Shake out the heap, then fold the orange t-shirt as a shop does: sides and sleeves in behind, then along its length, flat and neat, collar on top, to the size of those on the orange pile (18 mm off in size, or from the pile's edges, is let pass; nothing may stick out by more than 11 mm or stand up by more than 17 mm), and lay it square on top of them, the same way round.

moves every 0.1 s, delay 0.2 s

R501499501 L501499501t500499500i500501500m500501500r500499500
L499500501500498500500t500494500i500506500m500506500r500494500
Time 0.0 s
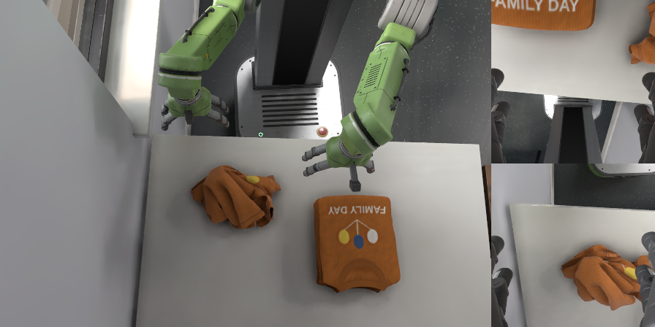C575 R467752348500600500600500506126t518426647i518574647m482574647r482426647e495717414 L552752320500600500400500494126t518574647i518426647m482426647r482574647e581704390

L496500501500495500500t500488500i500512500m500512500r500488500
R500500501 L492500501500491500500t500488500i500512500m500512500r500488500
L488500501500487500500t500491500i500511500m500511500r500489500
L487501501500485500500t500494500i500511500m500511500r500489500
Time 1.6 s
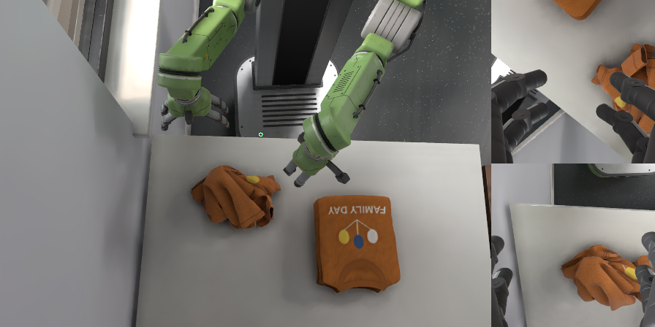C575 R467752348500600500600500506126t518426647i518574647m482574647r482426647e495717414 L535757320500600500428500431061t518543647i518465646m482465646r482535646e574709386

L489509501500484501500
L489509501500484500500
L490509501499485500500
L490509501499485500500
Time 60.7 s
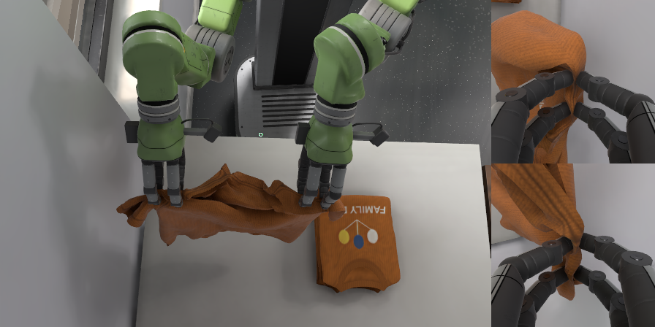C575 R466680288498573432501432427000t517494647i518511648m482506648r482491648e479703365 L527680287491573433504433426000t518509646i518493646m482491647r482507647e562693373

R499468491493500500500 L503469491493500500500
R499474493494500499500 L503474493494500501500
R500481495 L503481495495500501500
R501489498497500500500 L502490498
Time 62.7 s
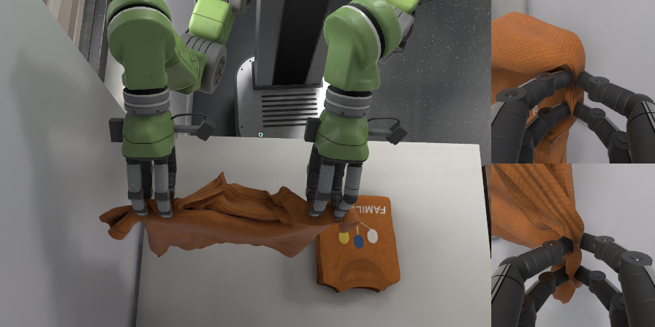C575 R465664281499564423501423436000t517495647i518511648m482506648r482491648e475695356 L528664281491564424504424436000t518509646i518493646m482492647r482507647e560685369

hold
hold
hold
hold
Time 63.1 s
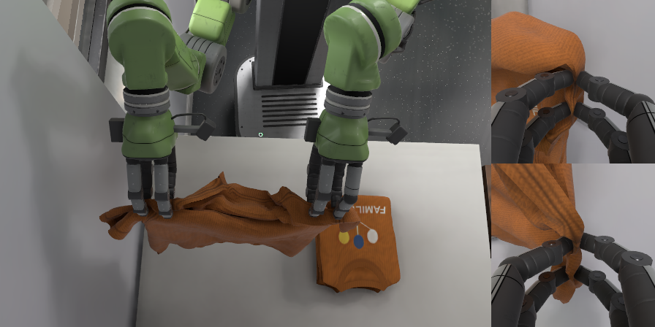C575 R465664281499564423501423436000t517495647i518511648m482506648r482491648e475695356 L528664281491564424505424436000t518509646i518493646m482492647r482507647e560685369

hold
R499479502 L503480502
R498469497 L505470498
R499504476500500500500e504493498 L506504476
R502554453e513528502 L505554452e505510490
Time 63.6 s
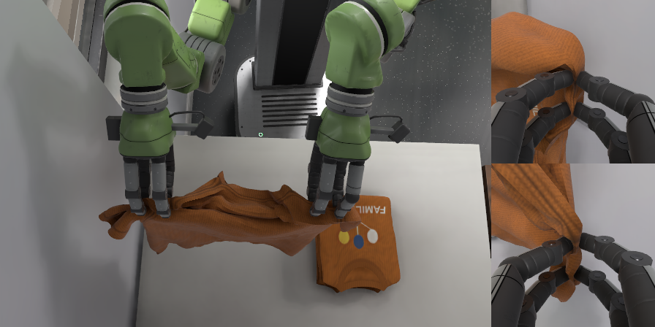C575 R464659281499564423501423436000t517495647i518511648m482506648r482491648e474693355 L529659281491564423505423436000t518509646i518493646m482492647r482507647e560683368

R505556456 L504558456
R505525480 L503527480
R501477517 L501477517e493500498
R499440549e495488499 L499440549499500500500e486481502
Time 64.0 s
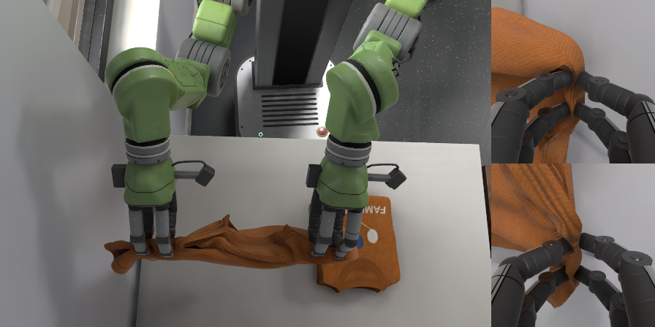C575 R465674266499565424501424435000t517495647i518511648m482506648r482491648e477697354 L530674266491565424504424435000t518509646i518493646m482492647r482507647e563684365

R499433555 L498433555
R500459533 L499461534
R501504497e504496505 L501506498
R503551459 L504551459
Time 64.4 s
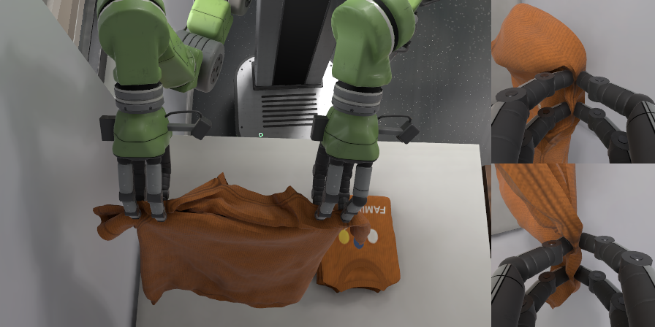C575 R464653283499563423501423437000t517495647i518511648m482506648r482491648e473686355 L529653283491563423504423436000t518509646i518493646m482492647r482507647e559678366

R505570443 L505571443
R505548461 L504548461
R502510494 L501510494
R500473530 L500473530
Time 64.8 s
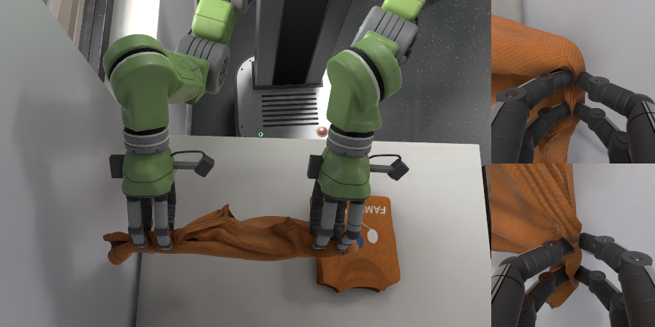C575 R465673267499565424501424435000t517495647i518511648m482506648r482491648e477695355 L530673267492565424504424435000t518509646i518493646m482492647r482507647e562686363

R499459545 L499459546
R500470533 L500470534
L501490511
R502502495
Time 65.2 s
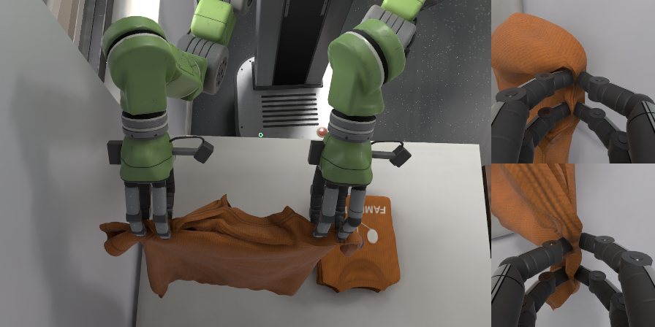C575 R464664276499564423501423436000t517495647i518511648m482506648r482491648e476695356 L529664277491563423505423436000t518509646i518493646m482492647r482507647e561685365

hold
L501501497
hold
hold
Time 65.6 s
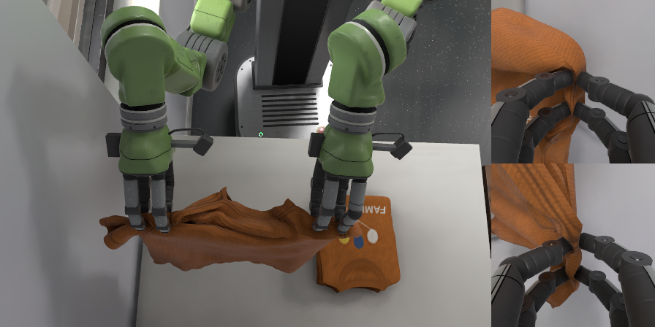C575 R464665275499565424501424435000t517495647i518511648m482506648r482491648e475693356 L530665276491564424504424435000t518509646i518493646m482492647r482507647e560684365

hold
hold
hold
hold
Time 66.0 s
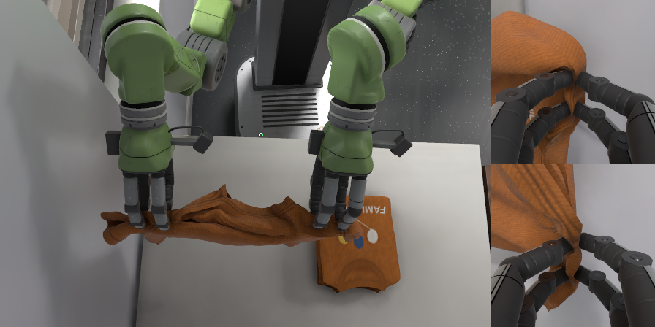C575 R464664277499564423501423436000t517495647i518511648m482506648r482491648e475693356 L529664277491564424504424436000t518509646i518493646m482492647r482507647e560684366

hold
hold
hold
hold
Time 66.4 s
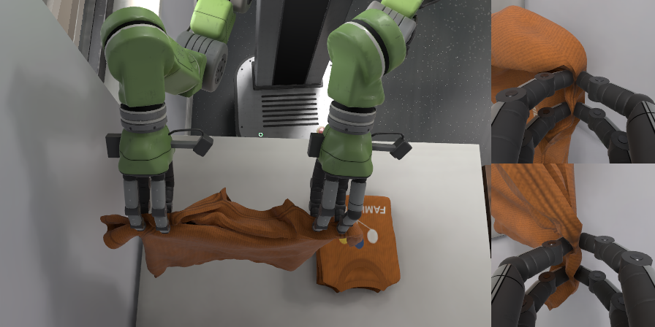C575 R464664276499564424501424436000t517495647i518511648m482506648r482491648e475693356 L529664276491564424504424435000t518509646i518493646m482492647r482507647e560684366

hold
hold
hold
hold
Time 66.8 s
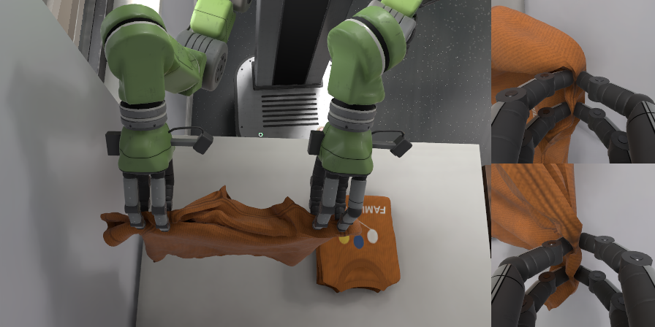C575 R464664277499564423501423436000t517495647i518511648m482506648r482491648e475693356 L529664277491564424504424436000t518509646i518493646m482492647r482507647e560684366

hold
hold
hold
hold
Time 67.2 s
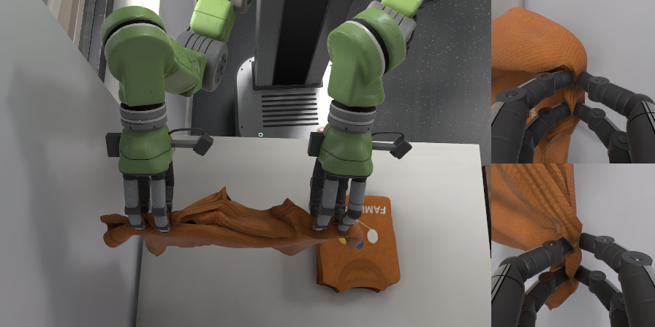C575 R464664276499564424501424436000t517495647i518511648m482506648r482491648e475693356 L529664276491564424504424435000t518509646i518493646m482492647r482507647e560684366

hold
hold
hold
hold
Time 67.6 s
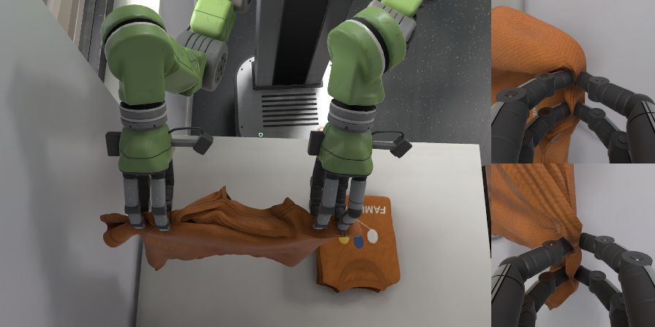C575 R464664276499564423501423436000t517495647i518511648m482506648r482491648e475693356 L529664277491564424504424435000t518509646i518493646m482492647r482507647e560684366

hold
hold
hold
hold
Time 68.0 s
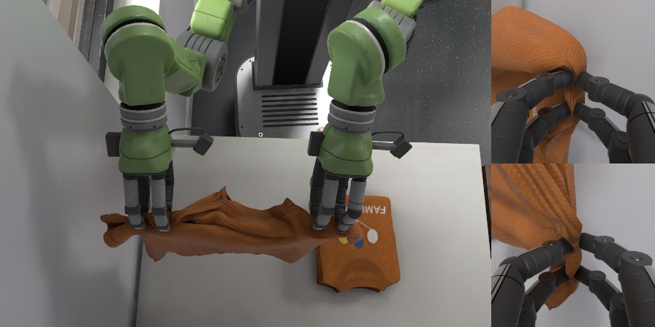C575 R464664276499564423501423436000t517495647i518511648m482506648r482491648e475693356 L529664277491564424504424435000t518509646i518493646m482492647r482507647e560684366

hold
hold
hold
hold
